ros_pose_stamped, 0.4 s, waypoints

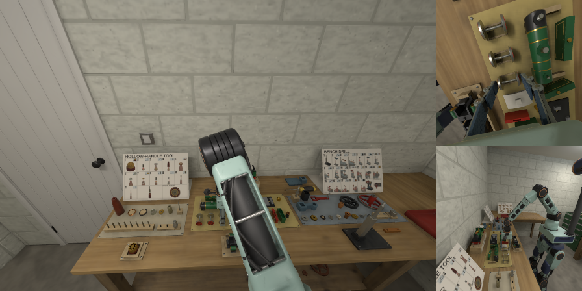R 523 95 39, 1 0 -100, 100 0 1, 62. Base. Camera 11 132 759, 88 -3 -48, -3 -100 0
pose: {position: {x: 0.5234, y: 0.0946, z: 0.0390}, orientation: {x: 0.706, y: 0.708, z: 0.002, w: 0.005}}
gripper: {position: 0.0624}
base: {forward: 0.0000, left: 0.0000, turn_left: 0.000}

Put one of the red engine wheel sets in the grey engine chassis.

pose: {position: {x: 0.5226, y: 0.0947, z: 0.0389}, orientation: {x: 0.706, y: 0.708, z: 0.003, w: 0.005}}
gripper: {position: 0.0369}
base: {forward: 0.0001, left: 0.0001, turn_left: 0.000}
